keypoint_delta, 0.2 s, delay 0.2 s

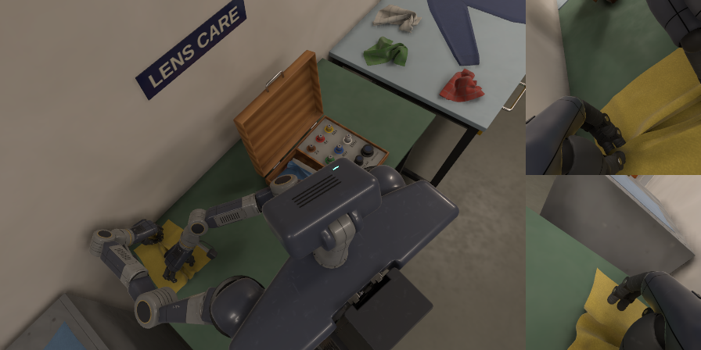R -418 1202 283, -13 98 -12, -72 -18 -67, 62, tips 15 10 124, 24 86 126, 6 87 126, -10 40 66, -22 40 59. L -534 1209 403, 0 100 0, -68 0 -74, 0, tips 16 -41 123, 23 -55 125, 6 -55 124, -10 -43 56, -22 -42 51. Base. Camera 1224, -9 87 48, 99 11 0

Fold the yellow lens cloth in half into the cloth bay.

R505504505509502507492498491t500488499i500500500m500500501l500500500 L500500500497500497503500504t500498499i500501499m500501500r500500499l500500500 B500500500
